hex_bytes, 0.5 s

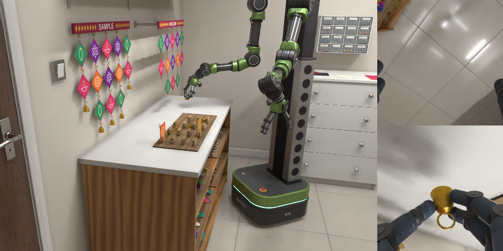R -8 571 2355, -39 88 -27, 63 4 -78, 14, tips 0 -14 145, 12 19 146, -12 16 146. L 431 522 1492, 0 100 0, 93 0 37, 126, tips 0 75 145, 12 -74 147, -12 -74 147. Base. Camera 1423, 0 32 95, 100 -1 0

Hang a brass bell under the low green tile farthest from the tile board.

9D543675FA63843BD4FF8800800800800800800800800800800800800800800800000800800800800800800800800800800800800
